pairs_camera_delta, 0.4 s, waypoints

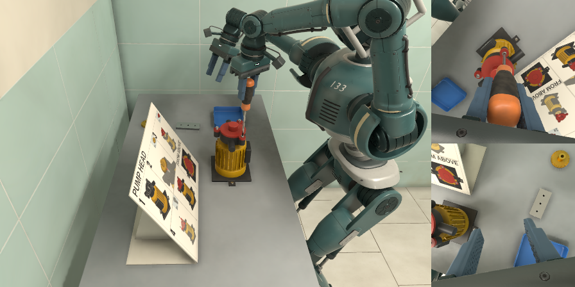R -5 -250 1228, -37 86 36, -53 -51 67, 56. L 91 -149 998, -7 76 64, -79 35 -50, 29. Base. Camera 808, 3 -80 -59

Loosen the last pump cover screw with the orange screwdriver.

R: position x=+0 y=+0 z=+0 rotation rx=+0.1 ry=+0.1 rz=+0.0 | L: position x=+1 y=-6 z=-3 rotation rx=-0.1 ry=+1.3 rz=+0.8 grip=-29 | base forward=+0 left=+0 turn_left=+0.0
